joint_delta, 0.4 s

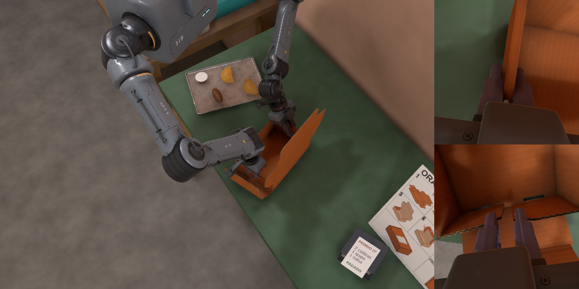R joints 70 27 -121 97 -43 -20 71, 363 -100 76, 2 15 -99, 99 -11 0, 20. L joints 30 40 -92 100 3 -57 85, 381 139 41, 50 -4 -86, -9 -100 0, 13. Torso joints 588. Base. Camera 823 -812 1618, -35 40 -85, 82 57 -7

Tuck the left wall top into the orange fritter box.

R495498497495503499498502 L505491483473503525506498 T499 B500500500
